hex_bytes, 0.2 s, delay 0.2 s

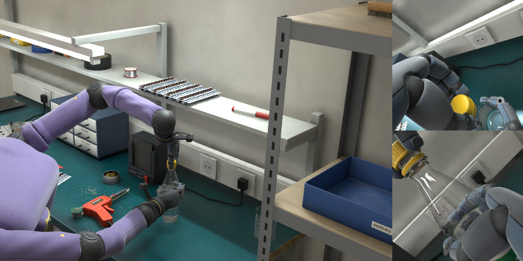R -69 827 1567, -13 6 99, 99 0 13, 21, tips 18 23 102, 26 60 105, 7 60 105. L -58 720 1542, -1 100 1, -8 1 -100, 22, tips 16 -14 106, 26 -52 107, 7 -52 107. Camera 937, 1 37 93, 100 -3 0

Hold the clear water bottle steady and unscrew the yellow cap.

800800801800800800EC5800800800800800800800800800807804790800800800EB5800800800800800800800800800
